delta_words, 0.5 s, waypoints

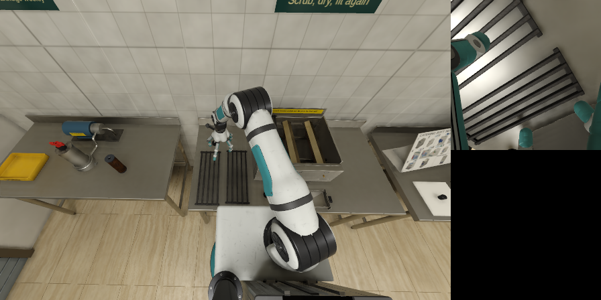R -25 884 611, 1 100 0, 100 -1 -1, 120, tips 0 -68 147, 113 -37 129, 40 55 147, -40 55 147, -113 -37 129. Base. Camera 1044, 0 84 54, 100 0 0

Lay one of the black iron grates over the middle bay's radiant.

R left 89 down 104 near 19 tipleft 1 open 1t500501500i500500500m500500500r500500500l500500500 B500500500
